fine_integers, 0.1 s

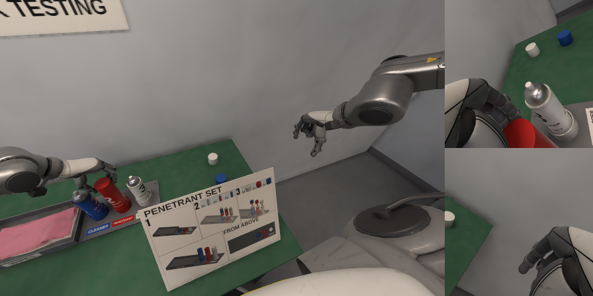R 395 -430 321, 0 0 -100, 99 -12 0, 48, tips 11 7 134, 16 95 136, 7 47 80, -11 43 71. L 597 247 176, 0 0 -100, -49 87 0, 43, tips 14 -22 134, 25 -82 135, 6 -80 135, -11 -75 132. Base. Head -22 44. Camera 131 -32 683, 67 -27 -70, -37 -93 0
39543,-42990,32084,23502,20808,5,4802,1139,676,13417,1623,9465,13550,702,4731,8001,-1051,4298,7100,59728,24681,17605,-7942,30380,-23,4306,1385,-2160,13372,2516,-8177,13540,599,-7995,13506,-1097,-7476,13173,0,0,0,-3828,7679

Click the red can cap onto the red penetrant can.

39473,-42928,32165,23493,20800,21,4759,1153,733,13411,1624,9469,13549,700,4727,8005,-1053,4296,7108,59714,24755,18596,-7935,30368,-2,2793,1681,-5333,12459,2300,-6152,13080,614,-7009,13220,-1099,-7526,13176,7,1,-1,-3819,7678
